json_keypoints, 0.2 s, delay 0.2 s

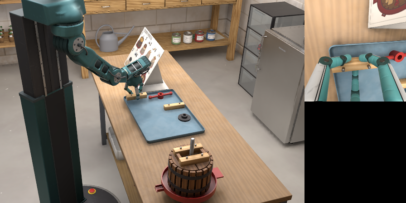R 5 518 46, -3 20 -98, 91 41 6, 29, tips 0 -20 150, 17 10 150, -24 14 153. Base. Camera 1213 -940 1143, -51 69 -52, 79 61 2
{"arm": {"points": [8.3, 493.7, 163.6, -17.2, 508.2, 44.7, 27.1, 528.0, 47.6], "thumb": [0.0, -20.3, 150.0], "index": [17.0, 9.8, 149.8], "middle": [-24.1, 13.9, 152.8]}, "base": [0.0, 0.0, 0.000]}

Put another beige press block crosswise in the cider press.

{"arm": {"points": [7.9, 490.3, 249.5, -12.1, 514.2, 132.4, 19.3, 526.1, 134.3], "thumb": [0.0, -16.5, 148.4], "index": [11.4, 6.9, 147.2], "middle": [-8.9, 4.8, 146.5]}}
